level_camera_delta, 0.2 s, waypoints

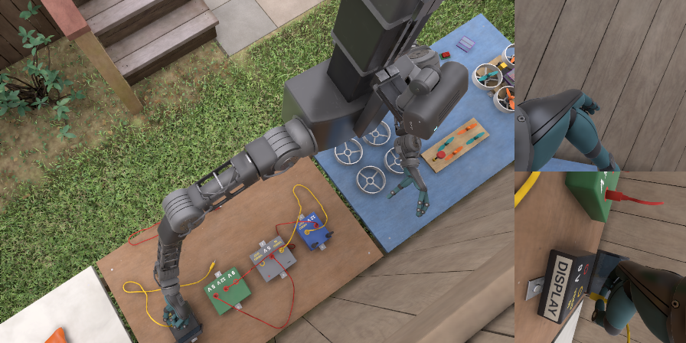R -332 1449 -157, -45 39 -81, 88 0 -48, 0, tips 19 36 106, 19 57 107, 7 45 61, -10 44 55. L 502 1338 267, -48 40 -78, -71 34 61, 96, tips 15 12 123, 21 -106 124, 4 -106 125, -13 -107 122. Base. Camera 1530, -2 96 28, 100 2 0

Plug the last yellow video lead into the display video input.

R500502500500500500501t501513493i503487491m500499500r500500500 L500500500 B500500500
